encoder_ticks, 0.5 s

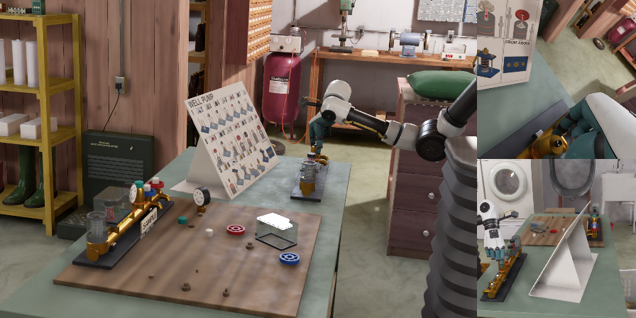R joints 20 22 87 -11 -90 60, 486 -468 970, 0 1 -100, 41 -91 -1, 10, tips 13 30 124, 15 64 125, 7 45 63, -10 42 56, -22 41 51. Torso joints 446. Base. Camera 384 1463 1482, 17 -94 -28, -98 -19 4
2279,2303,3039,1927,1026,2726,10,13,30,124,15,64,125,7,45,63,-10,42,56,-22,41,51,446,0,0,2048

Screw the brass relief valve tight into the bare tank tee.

2511,2220,2677,1770,809,3234,0,20,63,109,22,31,109,7,45,63,-10,43,55,-22,42,51,446,0,0,2048
